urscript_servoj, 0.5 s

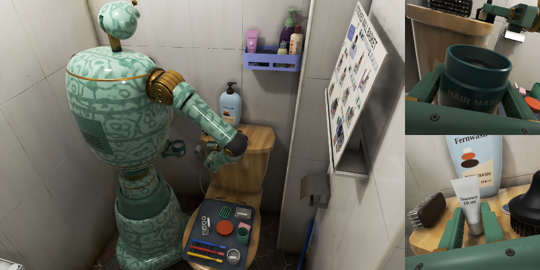R joints 16 58 -80 97 -81 -71 -15, 378 -261 345, 93 36 -1, 36 -93 3, 25. L joints -7 -2 -17 60 138 -65 52, 287 -42 238, 46 -89 0, -89 -46 -1, 76. Torso joints 325. Base. Camera -608 -885 1228, 64 49 -60, 56 -83 -7
servoj([0.2797, 1.0148, -1.4005, 1.6935, -1.4175, -1.2419, -0.2691]) # right
rq_move(196) # right
servoj([-0.1258, -0.0424, -0.3022, 1.0535, 2.4013, -1.1416, 0.9137]) # left
rq_move(79) # left
set_torso([0.325])
set_base([0.000, 0.000, 0.0000])

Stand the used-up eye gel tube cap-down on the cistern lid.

servoj([0.2849, 1.0018, -1.4037, 1.6637, -1.4356, -1.2387, -0.2469]) # right
rq_move(219) # right
servoj([-0.1264, -0.0421, -0.3024, 1.0547, 2.4016, -1.1418, 0.9140]) # left
rq_move(102) # left
